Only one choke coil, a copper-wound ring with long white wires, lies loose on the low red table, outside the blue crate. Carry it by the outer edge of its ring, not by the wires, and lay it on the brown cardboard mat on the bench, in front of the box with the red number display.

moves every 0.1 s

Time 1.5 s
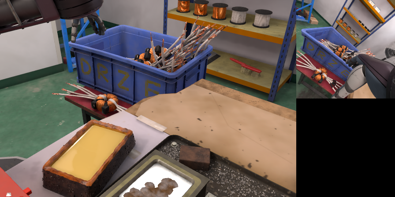C533 R450582472500600500564500576081t513490603i518589604m503590605r489590602l476588586e464532393

R499500500t502498500i500503499m500503500r500503499
Rt500495498i501507497m500511497r499510496l498505496
Rm500511497
Ri501506497m500509498r499506498
Ri501506497m500505499
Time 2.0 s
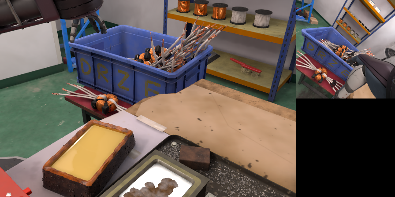C533 R450582472500600500564500576081t513485602i519595602m503602603r488600599l475590584e465532393

Rl499503498
Ri501505497
Ri500506497
hold
Ri500505497
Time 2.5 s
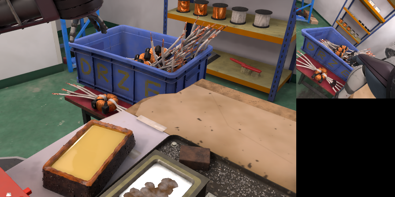C533 R450582472500600500564500576081t513485601i519601598m503603602r488600599l474593582e464532392

Ri501505497
hold
hold
hold
hold
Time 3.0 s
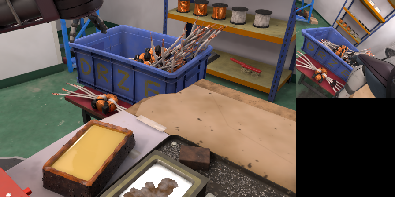C533 R450582472500600500564500576081t513485601i520606596m503603602r488600599l474593582e465532393

R499499501
hold
hold
R499501501
R499508504
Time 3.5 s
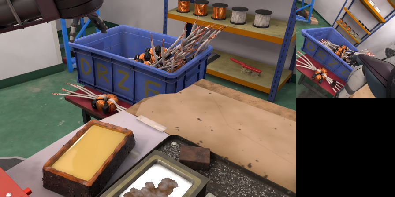C533 R450583472500600500564500576081t513485601i520606596m503603602r488600599l474593582e465532393

R500519508501499499500
R501533513501498499500
R501544516502498498500
R501552518502498498500
R501554518503497498500e505525526
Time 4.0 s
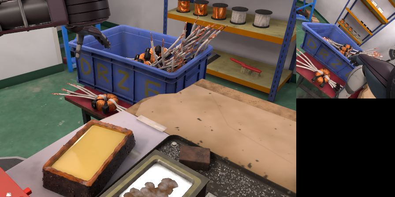C533 R451602479502600502562497578081t513485601i520606596m503603602r488600599l474593582e467539401

R501555518503497498500e505526524
R501555517503497498500e503530524
R501556516503497498500e502534523
R501556515503497498500
R500554513503498498500
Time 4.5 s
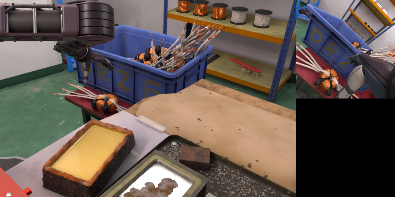C533 R452629487505600507558492581081t513485601i520606596m503603602r488600599l474593582e468554413

R500549512503498498500
R500538509e496524513
R500526506501499499500
R500512503
R500504501
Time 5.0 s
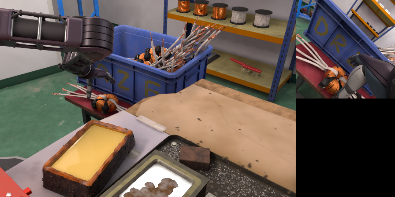C533 R452643491506599509556489582081t513485601i520606596m503603602r488600599l474593582e467565419

hold
R499500500
hold
R501503502
R504508507
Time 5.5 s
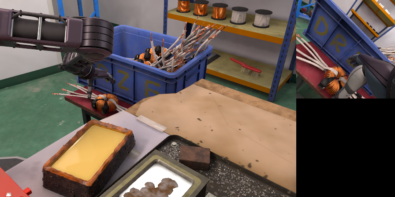C533 R453644491506599509556489582081t513485601i520606596m503603602r488600599l474593582e467565419

R506517510500499500500
R506525510
R504531507
R502531504e493520509
R500526502e494517507
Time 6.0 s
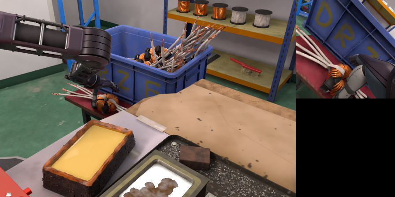C533 R455656495506599509555489583081t513485601i520606596m503603602r488600599l474593582e464573424

R499520500e495513504
R499512500e497508501
Re498505501
hold
hold
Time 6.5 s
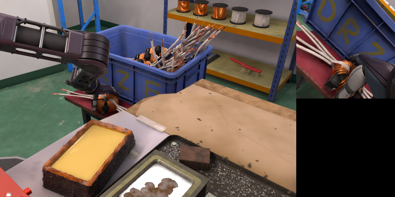C533 R455661495506599509556489582081t513485601i520606596m503603602r488600599l474593582e463577425

hold
hold
Rm500492502r501494502
Rt500509503m500486504r501489504
Rt499514503m500486504r500486505
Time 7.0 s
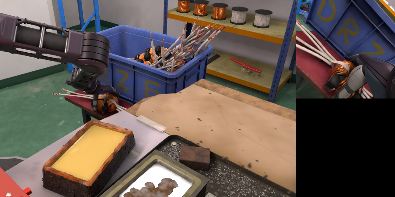C533 R455661495506599509556489582081t512489603i520606596m503594605r489594601l474593582e463577425

Rt498522504m499486502r500502499
Rt496528504m500493500r501497500
Rt494526503m501486502r501492502
Rt495522502m501482502r501489503
Rt496520502m501479503r501487504
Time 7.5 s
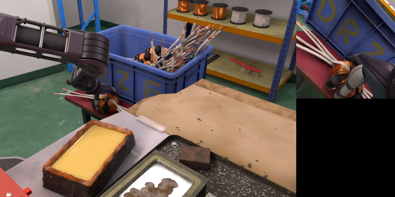C533 R455661495506599509556489582081t509497605i520606596m502595605r488596600l474593582e463576425

Rt496520502
Rt495521502
Rt494523502m501481503r501488503
Rt495525502
hold
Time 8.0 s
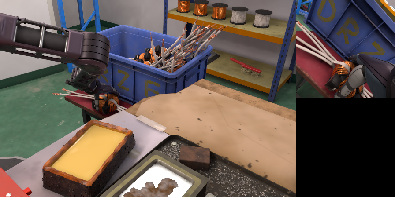C533 R455661495506599509556489582081t507496604i520606596m501595605r488595600l474593582e463577425

hold
R500498500
R500497500
R500495500
R499494500
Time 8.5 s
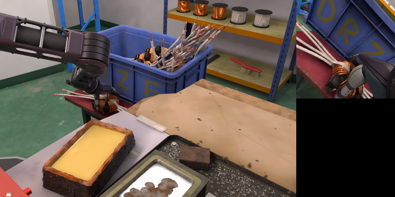C533 R455661495506599509556489582081t507496604i520606596m501595605r488595600l474593582e463576425

R499493501
R499492501
R499491501
R499490500
R498484500
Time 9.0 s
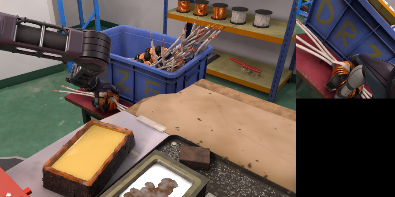C533 R455658495506599509556489582081t507496604i520606596m501595605r488595600l474593582e463575424

R493480502e503489501
R485476506e502488506
R473477512500499499500e498491516
R462478520500498499500e494494526
R456476523e491495532
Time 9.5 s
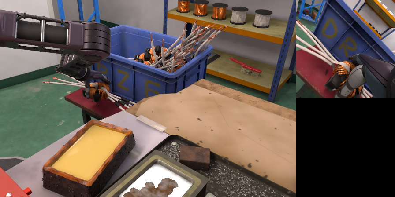C533 R446649499506599509555489583081t507496604i520606596m501595605r487595600l474593582e463571429

R457468523500498500500e491490531
R468456517e495479523
R480445510e501470511
R493439503e506461500
R502438497e508458491
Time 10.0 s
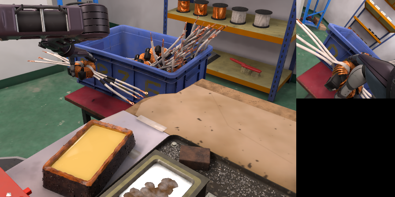C533 R433626506506599510553489584081t507496604i520606596m502595605r488595600l474593582e462561438

R513444489
R526457478e513469461
R538472469500501499500e514478448
R544486463e512488440
R546495462
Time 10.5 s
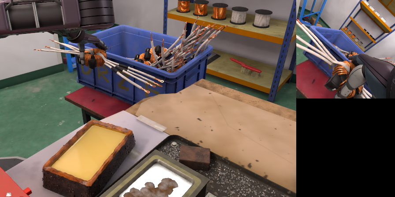C533 R446611496506599510554488583081t507496604i520606596m502595605r488595600l474593582e468548419

R546498462500501500500
R546498462500502499500e499498441
R546497461499502499500
R546497461499502499500
R546497462
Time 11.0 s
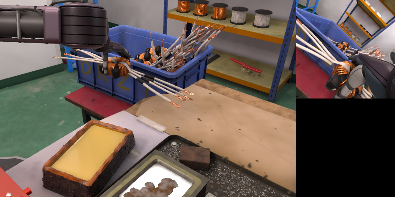C533 R469612477506599509556489582081t507496604i520606596m502595605r488595600l474593582e467548391

R546498462500501499500
R546497463500502499500
R546497462
R546497463
R547498463500501499500
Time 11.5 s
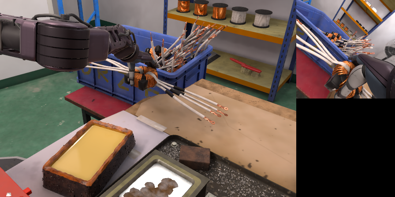C533 R492612458506599509557489581081t507496604i520606596m502595605r488595600l474593582e461551373

R547499465
R548499465
R548500466
R548501466
R548501467
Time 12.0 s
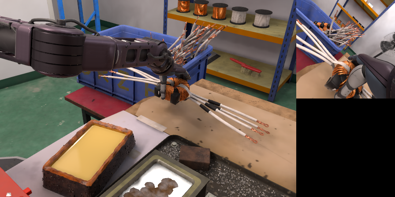C533 R516613441506599510558489581081t507496604i520606596m502595605r488595600l474593582e459552370

R544504470
R537509475
R526514482
R515517490
R505514496
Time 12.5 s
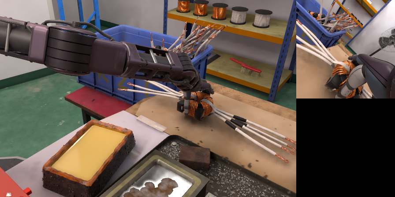C533 R533621430506599509558489581081t507496604i520606596m502595605r488595600l474593582e463555377

R500510498
R499504499
R499502500
R499500501
hold
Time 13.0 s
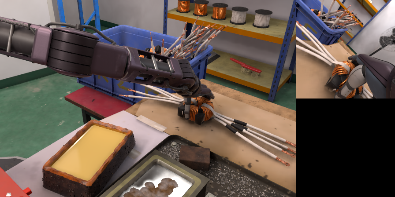C533 R533624430507599509558489581081t507496604i520606596m501595605r488595600l474593582e463557379

R498498500
hold
hold
Rt511486496m500510497r499506498
Rt513482495m500513495r499509496
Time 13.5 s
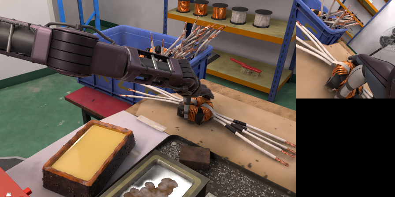C533 R533624430507599509558489581081t512492604i520606596m502598605r487597600l474593582e463557379

Rt513483494m500514494r498511495
R498501500500500500500t504491496m500507497r500503498
Rt496497499m501499501r501497501
R499501500t493499500m502496502r502495502
Rt494499499
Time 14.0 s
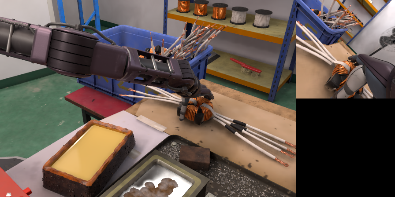C533 R533624430507599509558488581081t515483601i520606596m503605602r488600598l474593582e463557379

Rt496496498m501498501r501499501
hold
hold
R499491501
R498481500
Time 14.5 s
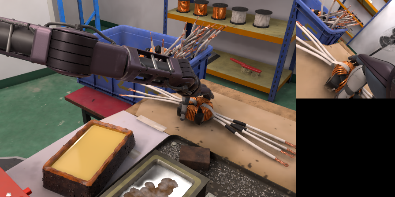C533 R533623430507599509558489581081t512480599i520606596m503604603r488600598l474593582e463557379

R496467499
R493458498
R488454496
R484457495
R484466494
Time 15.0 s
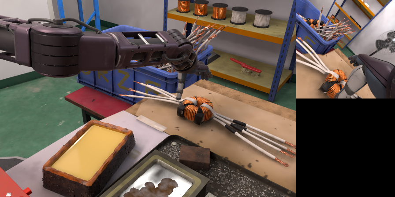C533 R529605428507599509558488581081t513479599i520606596m503604603r488600598l474593582e459552370

R488477496
R493488498
hold
hold
hold
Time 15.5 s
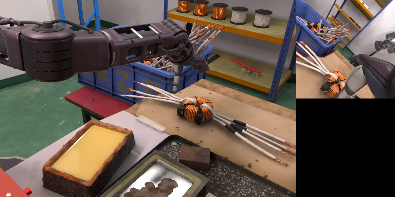C533 R526599427507599509558488581081t512479599i520606596m503604603r488600598l474593582e457551366

hold
hold
hold
hold
hold
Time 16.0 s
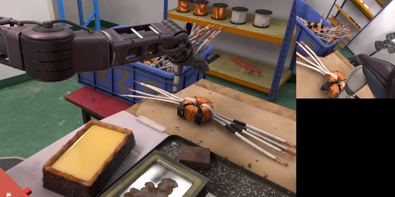C533 R526599427507599509558489581081t512479599i520606596m503604603r488600598l474593582e457551366

hold
hold
hold
hold
hold
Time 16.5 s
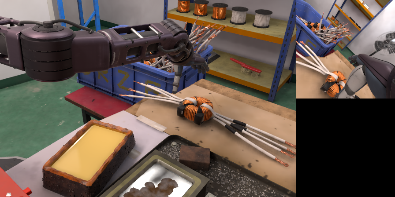C533 R526599427507599509558489581081t512479599i520606596m503604603r488600598l474593582e457551366

hold
hold
hold
hold
hold
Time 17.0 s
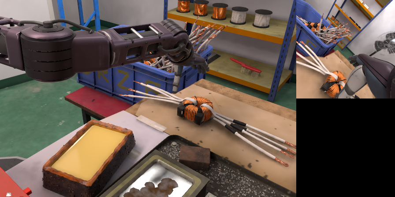C533 R526599427507599509558489581081t512479599i520606596m503604603r488600598l474593582e457551366

done
